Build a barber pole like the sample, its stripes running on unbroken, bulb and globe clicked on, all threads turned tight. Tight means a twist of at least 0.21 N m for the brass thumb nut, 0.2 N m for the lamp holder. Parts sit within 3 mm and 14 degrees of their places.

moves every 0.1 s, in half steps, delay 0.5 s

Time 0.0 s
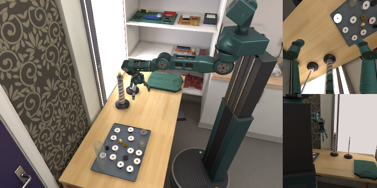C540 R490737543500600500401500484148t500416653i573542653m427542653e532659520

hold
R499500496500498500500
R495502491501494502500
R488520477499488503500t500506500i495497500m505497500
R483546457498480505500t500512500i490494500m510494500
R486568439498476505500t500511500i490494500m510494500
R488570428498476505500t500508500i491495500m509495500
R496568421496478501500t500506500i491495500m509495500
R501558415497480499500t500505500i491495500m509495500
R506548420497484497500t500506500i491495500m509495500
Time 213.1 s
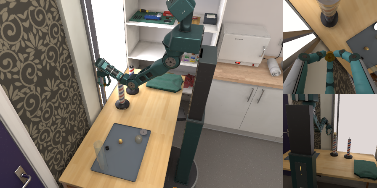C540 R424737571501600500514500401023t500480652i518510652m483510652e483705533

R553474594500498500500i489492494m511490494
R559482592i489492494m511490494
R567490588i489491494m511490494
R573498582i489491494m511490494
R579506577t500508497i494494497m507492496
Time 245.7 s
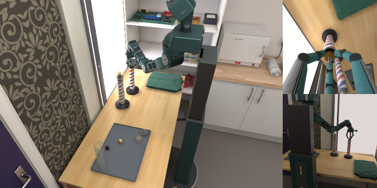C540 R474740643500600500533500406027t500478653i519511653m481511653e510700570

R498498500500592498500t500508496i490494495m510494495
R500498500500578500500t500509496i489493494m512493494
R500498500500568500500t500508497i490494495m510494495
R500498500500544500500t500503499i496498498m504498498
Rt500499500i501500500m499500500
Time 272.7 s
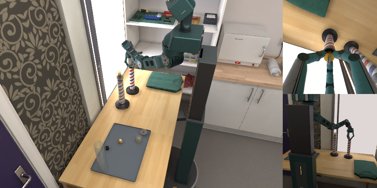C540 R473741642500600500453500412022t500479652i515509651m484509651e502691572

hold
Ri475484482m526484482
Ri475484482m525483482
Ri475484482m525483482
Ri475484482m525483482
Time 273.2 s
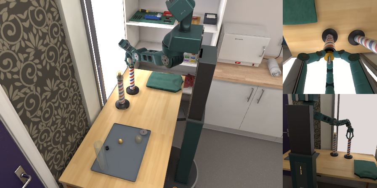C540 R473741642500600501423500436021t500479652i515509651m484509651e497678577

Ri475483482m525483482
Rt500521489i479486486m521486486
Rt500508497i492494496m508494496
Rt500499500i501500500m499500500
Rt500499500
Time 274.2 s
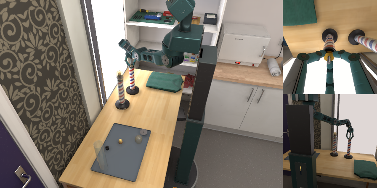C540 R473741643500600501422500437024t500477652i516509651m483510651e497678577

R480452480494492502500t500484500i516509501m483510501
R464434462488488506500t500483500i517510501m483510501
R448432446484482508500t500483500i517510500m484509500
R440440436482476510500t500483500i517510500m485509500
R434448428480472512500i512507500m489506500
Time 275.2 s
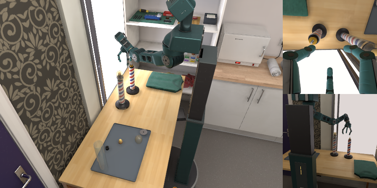C540 R461723630494599488433487427093t500444652i547527653m453527652e494678574

R439488412480470512500
R439496410480472512500
R441504408480474514500
R443512408480478514500
R447524408480484512500
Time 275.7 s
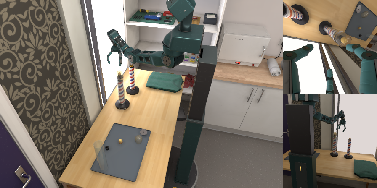C540 R443714608491594468459467415101t500441652i551529653m449529652e486677568

R451532408478488512500
R455538408478492510500
R457542410478496510500
R459548410478502510500
R463552410476506508500
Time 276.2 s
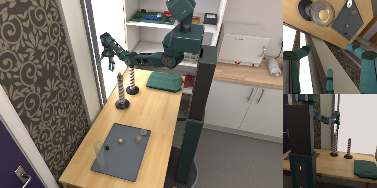C540 R428714583491586450485449415101t500441652i551529653m449529652e480678560

R467554410476508506500
R471556410476510504500
R475558410476514504500
R479558410474518502500
R483560408472520500500
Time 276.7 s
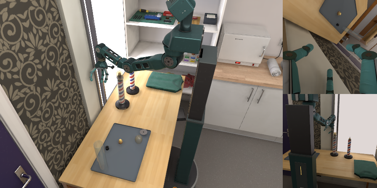C540 R416725558486573433493432427101t500441652i551529653m449529652e478685551

R485560408472520498500
R489560410472522496500
R493560412472526496500
R499558416472526494500
R503554418472526492500
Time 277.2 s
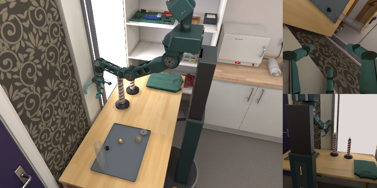C540 R408740533475556421487417446101t500441652i551529653m449529652e479696542

R507550424472526490500
R510548428472526490500
R514544430472526490500
R518542432474526490500
R520540436474524488500
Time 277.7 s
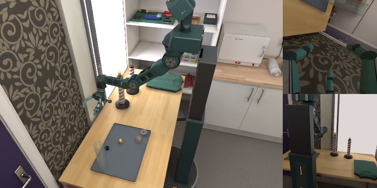C540 R405755509459536416474407473101t500441652i551529653m449529652e485707532

R522538440472524488500
R526536442472524486500
R530534444472522486500
R534528446472522486500
R538526448472522486500
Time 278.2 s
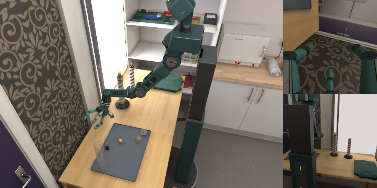C540 R408767490442520421462407504101t500441652i551529653m449529652e495718523

R540524450472522486500
R542522452472520484500
R544518454470518484500
R546514456468518486500
R550508456468516486500
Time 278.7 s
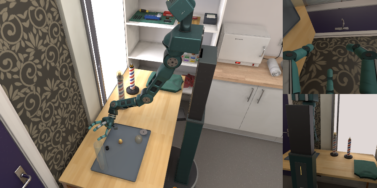C540 R416776475428509431455418536101t500441652i551529653m449529652e506725516

R552504456468514484500
R554498456468514486500
R556494458466512486500
R556492460466510486500
R554488464466510486500
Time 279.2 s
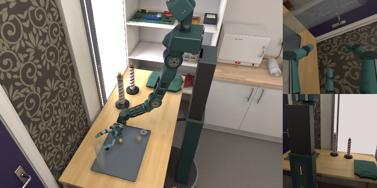C540 R427780463417503444454439565101t500441652i551529653m449529652e520730510

R554486466466508486500
R550486470468506486500
R540488476472506488500
R530490482478504490500
R518492484484502492500
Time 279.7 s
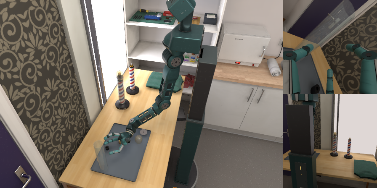C540 R441779452411500454456468584101t500441652i551529653m449529652e534733508

R508492486488500494500
R502496492
R500498496498500500500
hold
hold
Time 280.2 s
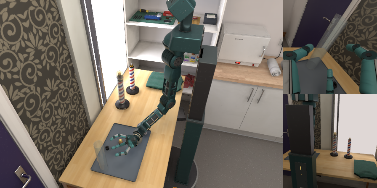C540 R452776446409500459459495591101t500441652i551529653m449529652e542733510

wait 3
R488500496
R476498490
R454498482
R440502476498502500500t500503500i498499500m502499500
R434500474t500504500i496498500m504497500
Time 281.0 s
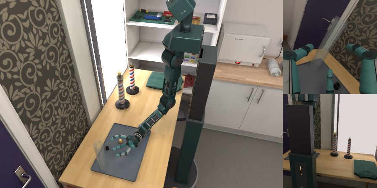C540 R453775444409500459459500591101t500441652i551529653m449529652e542733510

R440500476500500500500t500502500i499499500m502499500
R450500480t500502500i497498500m503498500
R462500484t500499500i501500500m499500500
R474500488
R482500492t500502500i498499500m502499500
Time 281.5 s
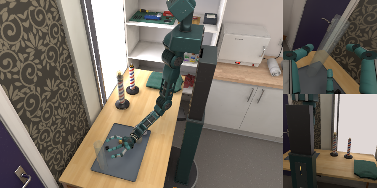C540 R444775441408500460460500592100t500442652i551529653m449529652e533733505

R490500496t500508500i492496500m508495500
Rt500512500i490494500m510494500
Rt500502500i498499500m502499500
Rt500505499i493496499m506496499
Rt500508499i490494498m510494498
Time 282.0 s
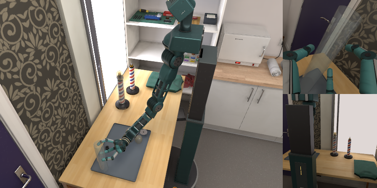C540 R432775436408499460460500592095t500444652i548528653m452528652e518729497

Rt500510499i489493498m511494498
Rt500512499i489494498m511494498
hold
hold
Rt500512498
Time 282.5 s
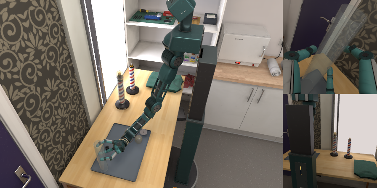C540 R431775435408500460460500592079t500451652i541524653m459523652e517728497

hold
R500494500
R500486502
R500472514
R502462534498502500500
R504460566496506498500
R503464592494510498500
R503468606494512500500
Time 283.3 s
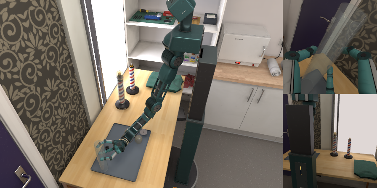C540 R431775435408500460460500592071t500452653i536521652m464521652e517728497

R503470606496514500500
R505470604496516498500
R507466604496516500500
R509464602498516500500
R511462602498518500500
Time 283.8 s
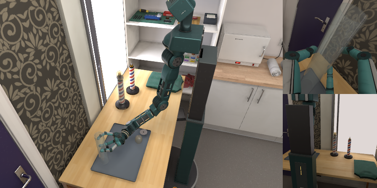C540 R431767448407500463463503593071t500452653i536521652m464521652e531732506

R511460602498520500500
R513458600500520500500
R515456598500520500500
R517456598500522500500
R521456596502524500500
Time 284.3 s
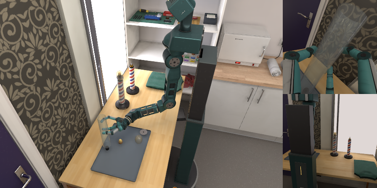C540 R433758476403501475476506597071t500452653i536521652m464521652e545733511

R523456596504524500500
R527456594504524498500
R529454594502524498500
R531454594502526498500
R533456592504528496500
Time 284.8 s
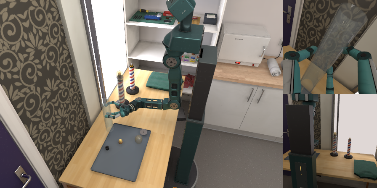C540 R437747504400502493493506600071t500452653i536521652m464521652e555733508

R537456590504528494500
R541456590504528496500
R543456590502530496500
R543456588502530494500
R545454586502530494500
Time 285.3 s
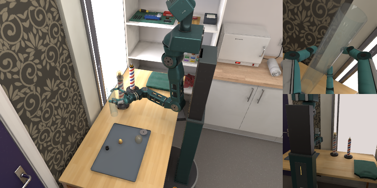C540 R444736530401504514515503599071t500452653i536521652m464521652e558732501

R545454586502532496500
R545454586502532496500
R543454586500532498500
R541454588500532500500
R539456590500532500500
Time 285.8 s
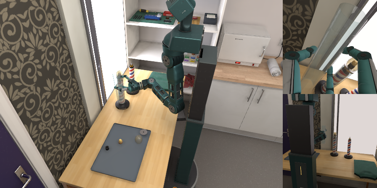C540 R456724554408508539539499592071t500452653i536521652m464521652e555731496

R535456592500530500500
R531458596500530502500
R525460598502530504500
R519464600502528506500
R513466600504526506500
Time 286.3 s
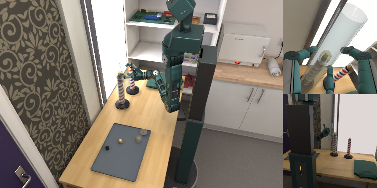C540 R468712578423511563563497577071t500452653i536521652m464521652e548733500

R509468602504526506500
R505468604504526506500
R501470604504524504500
R495472600506522504500
R493478594506522504500
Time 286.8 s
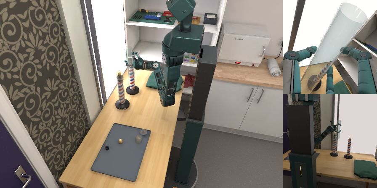C540 R476702605443509581582498558071t500452653i536521652m464521652e541733516

R494502566506516502500
R494524534504508500500
R496534510
R498530500
R500520498
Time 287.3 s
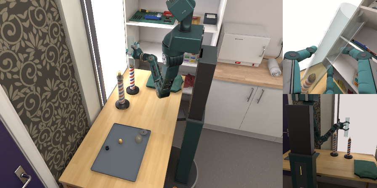C540 R478693633462503592592500538071t500452653i536521652m464521652e535730535

hold
hold
hold
hold
hold
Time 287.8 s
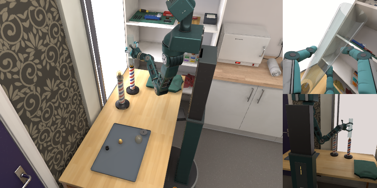C540 R477698642469500595595500531071t500452653i536521652m464521652e533728538

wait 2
R500506504
R500514506
R500522508
R500526506
R500530504
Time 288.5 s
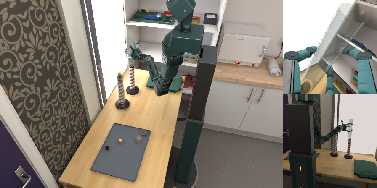C540 R477699642469500595595500531071t500452653i536521652m464521652e533729538

R500534502
R500544500
R500558498
R500576498
R500588500
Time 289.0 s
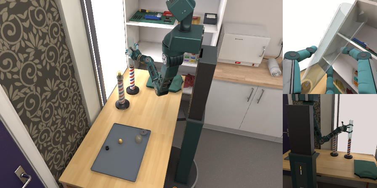C540 R477703644469500595595500531071t500452653i536521652m464521652e533729538

R500594500
R502594500
R500590500
R500584500
R500582500
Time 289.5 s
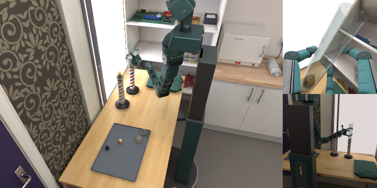C540 R477717644469500595595500531071t500452653i536521652m464521652e534730534

R500580498
R500578500
R498572500
R500556500
R500542500
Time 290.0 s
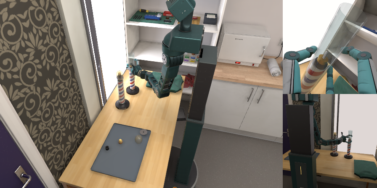C540 R477741644469500595595500531071t500452653i536521652m464521652e535730534

R500530500
R500522500
R500516500
R500512500
R500506500
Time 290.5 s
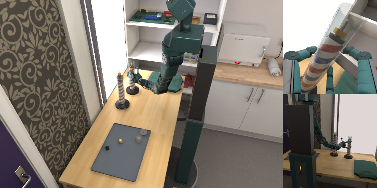C540 R477761644469500595595500531071t500452653i536521652m464521652e532727542

hold
hold
hold
hold
hold
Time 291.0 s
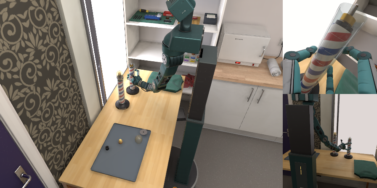C540 R477767644469500595595500531071t500452653i536521652m464521652e529724548

R500502498
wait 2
R500502500
hold
Rt500510499i494496499m506496499
Rt500502500i503501501m498501501
Rt500493500i512507501m488507501
Rt500490499i515509500m485509500
Rt500490500i513508500m485508500
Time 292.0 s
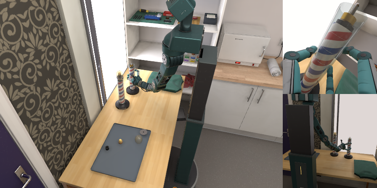C540 R477767644469500595595500531071t500452653i536521652m465520652e529724548

Rt500495500i506504500m493504500
Ri502501500
hold
hold
R500498500
hold
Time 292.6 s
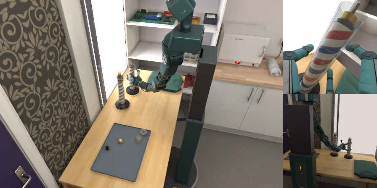C540 R477768644469500595595500531101t500441652i551529653m449529653e529724548

R500498500
hold
hold
hold
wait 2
R500500498
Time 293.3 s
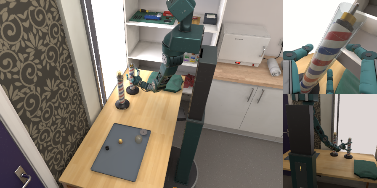C540 R477767644469500595595500531102t500441652i551530653m448530653e529724548

R502500492
R506500482
R512500458
R520502434t500504500i498499500m502499500
R521508412498494496500t500509500i493496500m507496500
R519516400496486490500t500512500i490494500m510494500
R511528396494478484500i490494500m510494500
R503536398492472480500i491495500m509495500
R497538402490468476500t500503499i496497499m504497499
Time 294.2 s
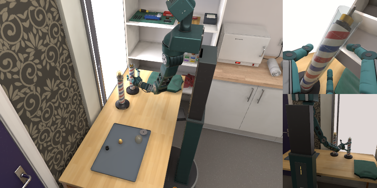C540 R478767640469500595595500531102t500441652i551530653m448530653e532727541

R495538400488466474500t500502500i499499500m501499500
R495536400486466472500t500501500i498499500m501499500
R497536398484468468500t500504500i494496499m506497499
R499536398482468464500t500502500i499499500m502499500
R501536398480466464500t500502500i498499500m503498500
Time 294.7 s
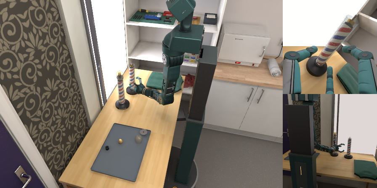C540 R482773614456509589589492545076t500453652i540523653m460523653e541733516

R505536400480466462500i502501500m499501500
R507534400480466460500m499501500
R509534400480466458500
R511532400478466456500
R515530400480464454500
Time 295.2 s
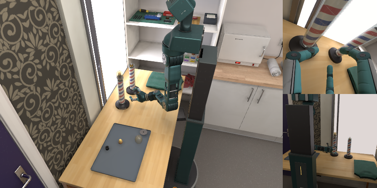C540 R480783586438535570567478571066t500457652i534520652m465520652e546733501

R519528400482462454500
R523524398482462452500
R525520398484460452500
R529518400486460452500
R533514400488458454500
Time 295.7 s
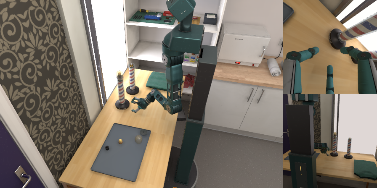C540 R482794558440569541532474591067t500458652i536521652m464521652e552731495

R535512404488460456500
R535512410490464460500
R528512430492472470500
R522514452494480480500
R512516470494488488500
